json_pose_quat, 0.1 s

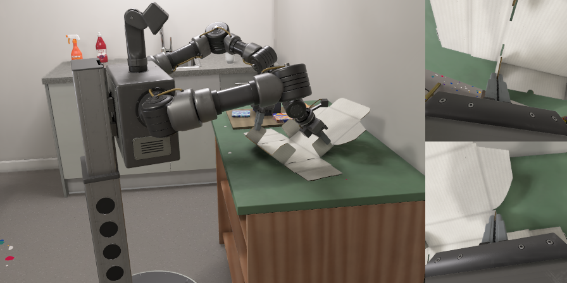R 694 -135 69, 67 3 -74, 5 -100 0, 2. L 513 82 78, -25 -1 -97, 4 -100 0, 2. Base. Camera -154 -1461 652, 28 89 -35, 95 -31 -4
{"right": {"position": [0.694, -0.135, 0.069], "rotation": [0.010, -0.932, -0.022, -0.361], "gripper": 0.002}, "left": {"position": [0.513, 0.082, 0.078], "rotation": [0.001, 0.992, 0.022, -0.127], "gripper": 0.002}, "base": [0.000, 0.000, 0.000]}

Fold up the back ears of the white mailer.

{"right": {"position": [0.689, -0.137, 0.070], "rotation": [0.011, -0.918, -0.020, -0.395], "gripper": 0.000}, "left": {"position": [0.517, 0.080, 0.078], "rotation": [0.002, 0.990, 0.026, -0.141], "gripper": 0.000}}
